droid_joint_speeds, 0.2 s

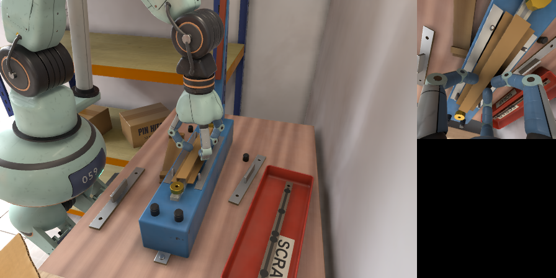R joints 3 9 118 0 43 -6, 387 -19 93, 0 0 -100, 100 5 0, 22, tips 0 -24 132, 13 10 130, -13 10 130. Torso joints 208. Base. Camera 570 -490 453, -28 79 -54, 94 33 1

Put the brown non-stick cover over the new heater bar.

[-0.01, 0.05, -0.01, -0.04, -0.02, 0.05, 0.95, 0.000, 0.000, 0.000, 0.000, 0.000, 0.000, 0.000, 0.000, 0.000, 0.000, 0.000, 0.000, 0.00]
